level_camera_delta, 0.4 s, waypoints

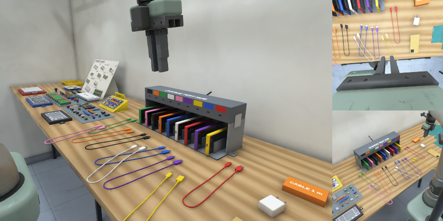R -14 32 457, 9 99 7, 65 -1 -76, 13. Base. Camera 344, 0 28 96, 100 -1 0

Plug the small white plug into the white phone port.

R512543639507499493500 B500500500
